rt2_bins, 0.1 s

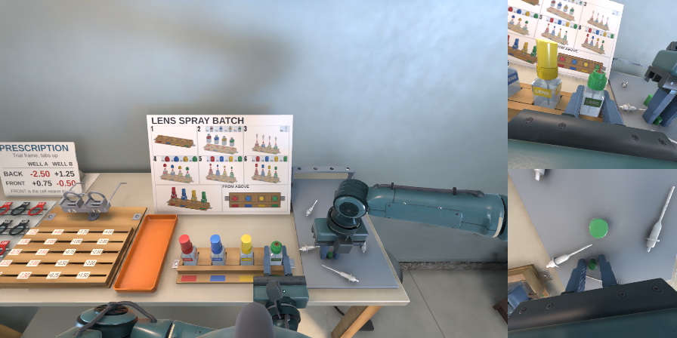R 417 -195 820, -1 0 -100, 1 -100 0, 24. L 406 -52 849, 100 2 -7, 2 -100 0, 31. Base. Head 0 40. Camera 114 0 1362, 76 0 -64, 0 -100 0

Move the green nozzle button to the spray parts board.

0 128 128 131 128 128 128 199 128 128 128 128 128 128 202 128 128 128 128 128
